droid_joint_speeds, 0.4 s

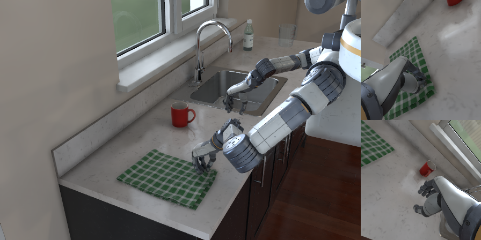R joints 43 54 -63 128 28 -79 66, 411 -143 1048, 0 1 -100, 100 3 1, 34, tips 15 22 125, 21 71 125, 4 72 125, -12 71 121, -28 74 109. L joints 44 43 -83 107 12 -67 81, 425 122 928, 0 1 -100, -100 -4 0, 0, tips 16 -34 124, 21 -48 125, 6 -48 125, -13 -47 122, -28 -49 110. Torso joints 747. Camera -48 1151 1749, 43 -77 -48, -88 -47 -2

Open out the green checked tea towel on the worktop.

[0.00, 0.00, 0.00, 0.01, 0.00, 0.00, 0.00, 0.64, 0.000, 0.000, 0.000, 0.000, 0.000, 0.000, 0.000, 0.000, 0.000, 0.000, 0.000, 0.000, 0.000, 0.000, 0.000, 0.07, 0.06, 0.04, 0.10, 0.10, -0.05, -0.09, 1.00, 0.000, 0.000, 0.000, 0.000, 0.000, 0.000, 0.000, 0.000, 0.000, 0.000, 0.000, 0.000, 0.000, 0.000, 0.000, 0.000]
